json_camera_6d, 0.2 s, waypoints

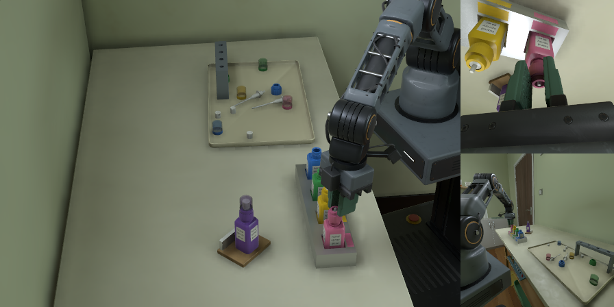R 217 98 1491, -2 83 56, 53 49 -69, 18. Base. Camera 1082, -3 -81 -58
{"arm": {"position": [0.217, 0.098, 1.491], "rotation": [0.845, -0.287, 0.450, 0.534, 0.485, -0.693], "gripper": 0.018}, "base": [0.000, 0.000, 0.000]}

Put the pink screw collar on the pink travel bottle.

{"arm": {"position": [0.217, 0.101, 1.493], "rotation": [0.848, -0.289, 0.445, 0.530, 0.485, -0.695], "gripper": 0.037}, "base": [0.000, 0.000, 0.000]}
